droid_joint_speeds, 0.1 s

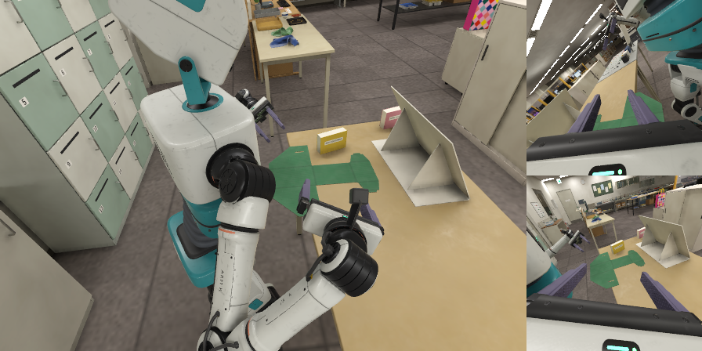R joints -41 30 86 139 -46 91 -20, 230 -307 314, 58 72 -38, 64 -69 -33, 128. L joints 3 39 6 107 120 -90 81, 356 164 204, -5 -98 -18, -86 14 -49, 64. Torso joints 376. Base. Camera -99 -632 776, 33 69 -65, 85 -51 -11

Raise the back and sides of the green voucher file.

[0.00, 0.00, 0.00, 0.00, 0.00, 0.00, 0.00, 0.00, -0.32, -0.23, 0.19, -0.18, -0.08, -0.17, -1.06, 0.61, 0.000, 0.000, 0.000, 0.00]
